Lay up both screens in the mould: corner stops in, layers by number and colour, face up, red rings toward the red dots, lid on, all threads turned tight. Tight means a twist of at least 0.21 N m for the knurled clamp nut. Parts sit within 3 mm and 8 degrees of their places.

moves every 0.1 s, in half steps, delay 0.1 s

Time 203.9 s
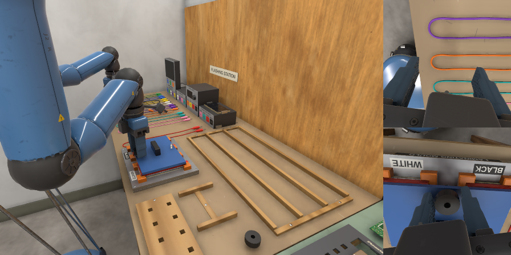C525 R457591402500600500435500576039e442546325 L408584511500600500597500523076e375534438

R500500500
hold
hold
R500500500500500500480
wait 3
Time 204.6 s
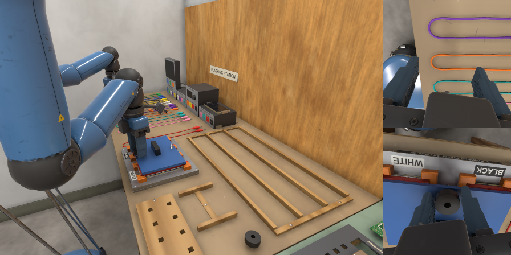C525 R457591402500600500434500575039e442546325 L408584511500600500597500523076e375534438

hold
hold
R500498500500528500500
R500498500500576500500
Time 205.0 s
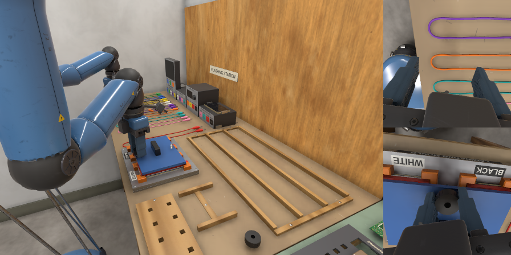C525 R457591402500600500436500577031e442546325 L408584511500600500597500523076e375534438

R500498500500606500500
R500498500500616500500
R500498500500618500500
R500498500500618500500
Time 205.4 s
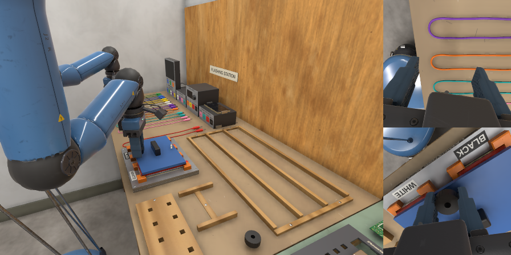C525 R457591402500600500510500599031e442546325 L408584511500600500597500523076e375534438

R500498500500618500500
R500498500500616500500
R498498499500618500500
R498498499500618500500
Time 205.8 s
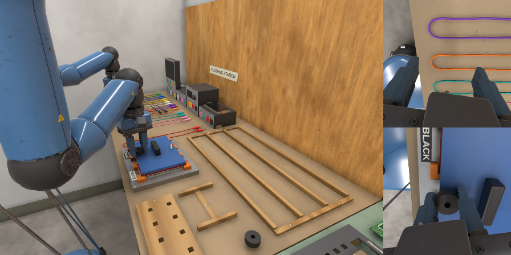C525 R457591402500600500584500554031e442546325 L408584511500600500597500523076e375534438

R498498499500618500500
R498498499500618500500
R498498499500618500500
R498498499500618500500
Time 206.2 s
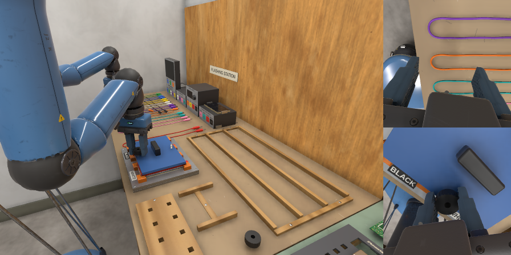C525 R457591402500600500595500468031e442546325 L408584511500600500597500523076e375534438

R498498499500618500500
R498498499500618500500
R498498499500618500500
R498498499500616500500
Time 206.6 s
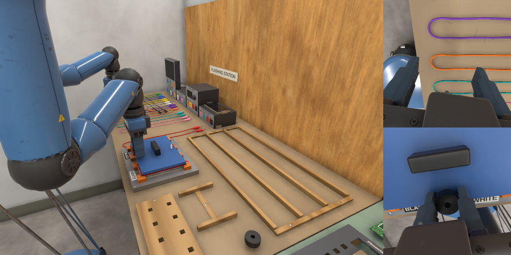C525 R457591402500600500534500406031e442546325 L408584511500600500597500523076e375534438

R498498499500618500500
R498498499500618500500
R498500499500618500500
R498500499500618500500
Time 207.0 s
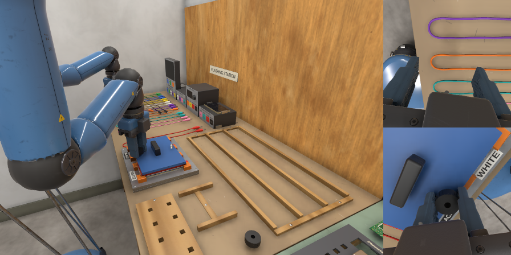C525 R457591402500600500447500415031e442546325 L408584511500600500597500523076e375534438

R498500499500618500500
R498500499502618501500
R498498499502590501510
R498498499500542500508
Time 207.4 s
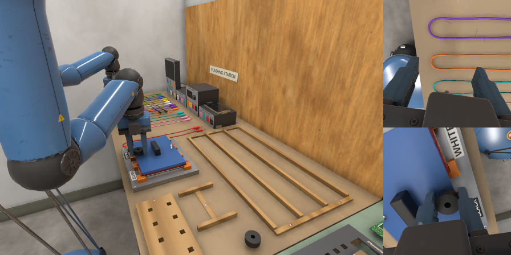C525 R457591402500600500401500486031e442546325 L408584511500600500597500523076e375534438

hold
hold
R500498500500500500500
R500500500
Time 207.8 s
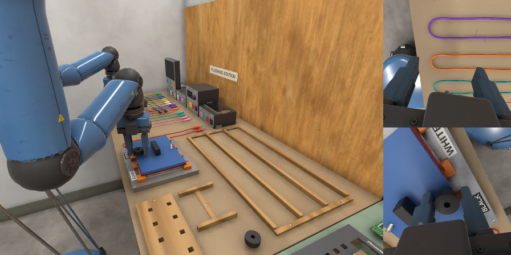C525 R457591402500600500400500496039e442546325 L408584511500600500597500523076e375534438

R500500500500474500500
R500500500500426500500
R500500500500392500500
R500500500500384500500
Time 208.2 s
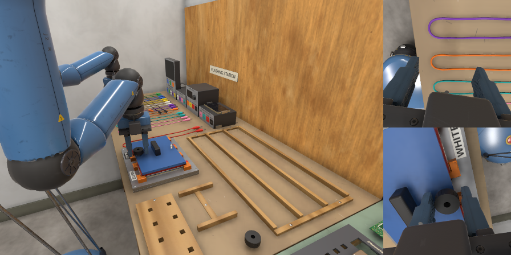C525 R457591402500600500404500471039e442546325 L408584511500600500597500523076e375534438

R500500500500384500500
R500500500500382500500
R500500500500382500500
R500498500500382500500
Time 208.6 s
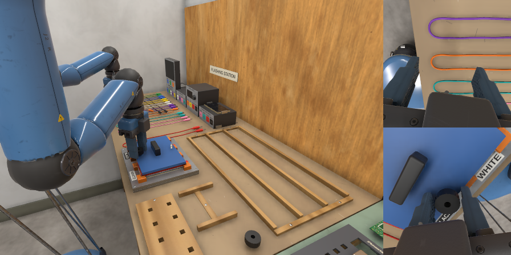C525 R457591402500600500463500407039e442546325 L408584511500600500597500523076e375534438

R501498498500382500500
R501500498500384500500
R500500500500384500500
R500500500500382500500
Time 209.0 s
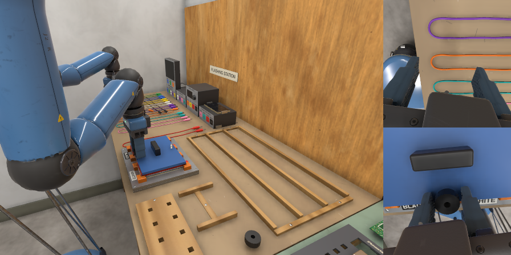C525 R457591402500600500549500413039e442546325 L408584511500600500597500523076e375534438

R500500500500382500500
R498500499500384500500
R500498500500384500500
R500498500500382500500
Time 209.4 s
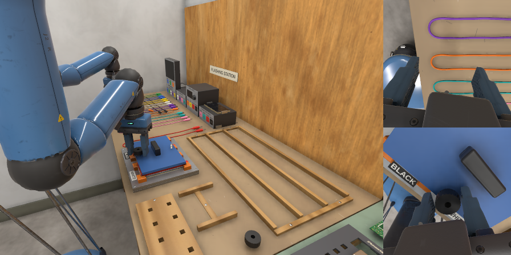C525 R457591402500600500600500495039e442546325 L408584511500600500597500523076e375534438

R500500500501382498500
R500500500501384498500
R500500500500384500500
R500500500500382500500
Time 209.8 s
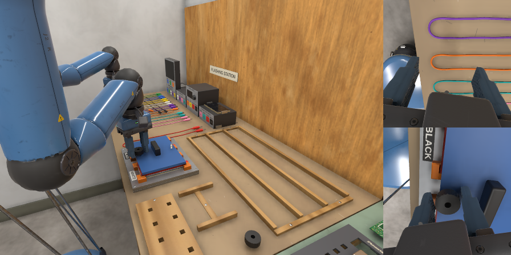C525 R457591402500600500566500575039e442546325 L408584511500600500597500523076e375534438

R500500500500382500500
R500498500500384500500
R500498500500384500500
R500500500500382500500
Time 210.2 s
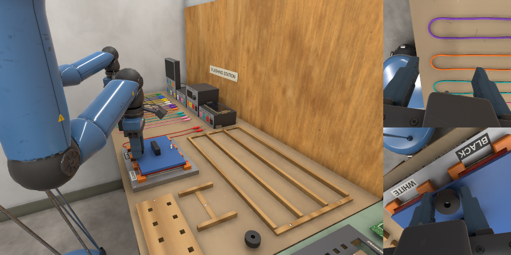C525 R457591402500600500483500599039e442546325 L408584511500600500597500523076e375534438

R498500499500382500500
R499500497500384500500
R501500498500410500500
R500500500500456500500
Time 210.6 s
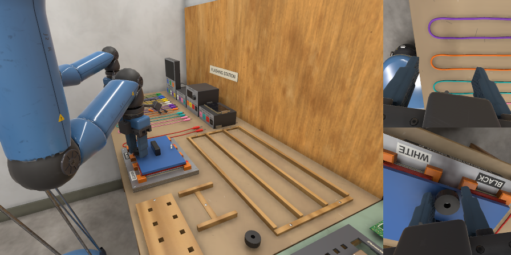C525 R457591402500600500418500558039e442546325 L408584511500600500597500523076e375534438

hold
hold
R500498500500500500480
hold
hold
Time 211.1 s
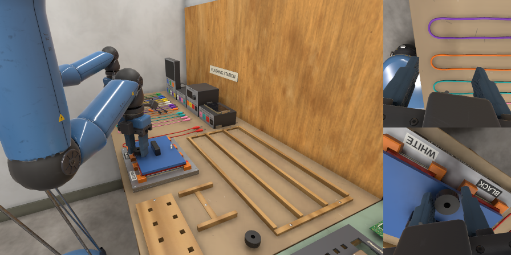C525 R457591402500600500409500541039e442546325 L408584511500600500597500523076e375534438

hold
hold
hold
R500500500502510501500
R500500500502550501500
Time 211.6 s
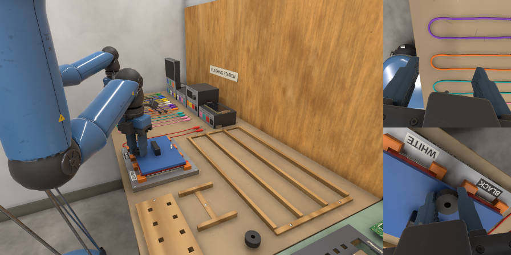C525 R457591402500600500409500541029e442546325 L408584511500600500597500523076e375534438

R500500500500592500500
R500500500500612500500
R500500500500616500500
R500500500500616500500
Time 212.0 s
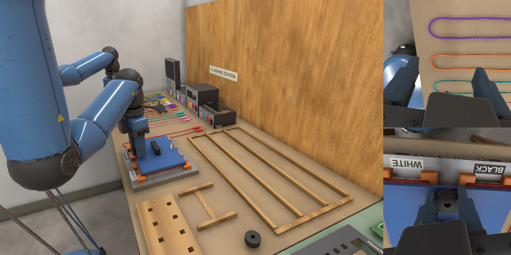C525 R457591402500600500447500585029e442546325 L408584511500600500597500523076e375534438

R500500500500616500500
R500500500500616500500
R500500500500616500500
R500500500500616500500
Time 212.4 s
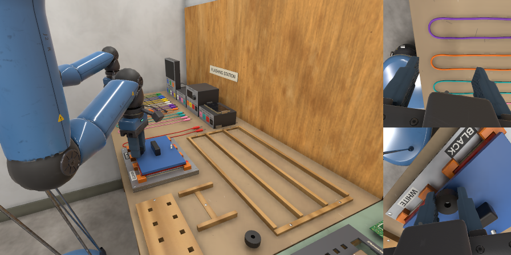C525 R457591402500600500532500595029e442546325 L408584511500600500597500523076e375534438

R500500500500616500500
R498500499500616500500
R498500499500616500500
R498500499500616500500
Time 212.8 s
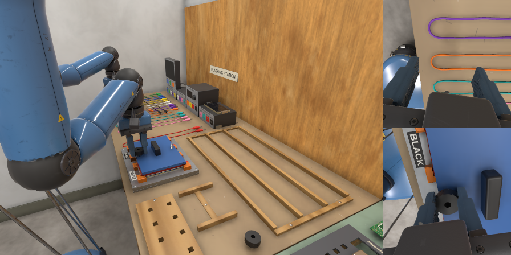C525 R457591402500600500589500546029e442546325 L408584511500600500597500523076e375534438

R498500499500616500500
R498500499500616500500
R500500500500612500500
R500500500502588501500
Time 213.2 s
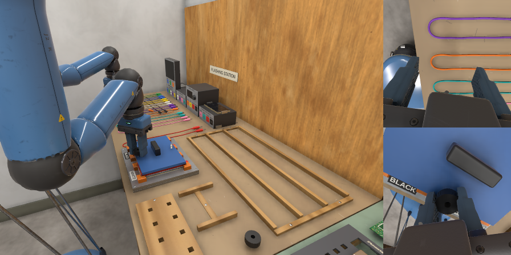C525 R457591402500600500592500460029e442546325 L408584511500600500597500523076e375534438

R500500500502562501500
R498500499502552501500
R498500499502550501500
R498500499502550501500
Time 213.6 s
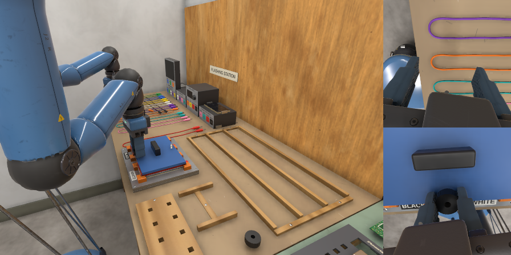C525 R457591402500600500547500412029e442546325 L408584511500600500597500523076e375534438

R498500499500550500500
R500500500500548500500
R500500500502548501500
R500500500502550501500
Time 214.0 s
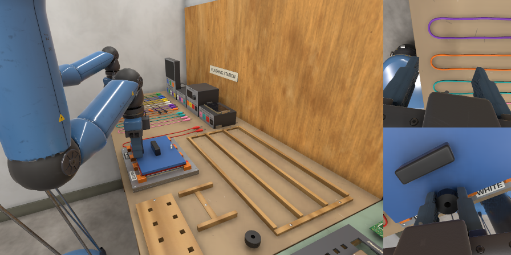C525 R457591402500600500512500401029e442546325 L408584511500600500597500523076e375534438

R498500499500550500500
R498500499500550500500
R498500499500550500500
R498500499500550500500
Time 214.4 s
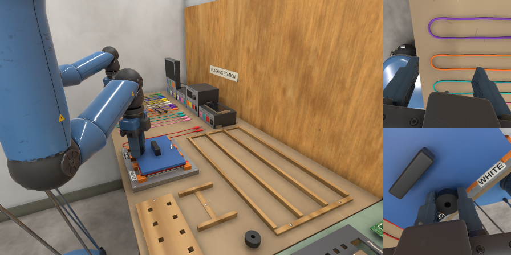C525 R457591402500600500474500403029e442546325 L408584511500600500597500523076e375534438

R498500499500496500500
hold
hold
hold
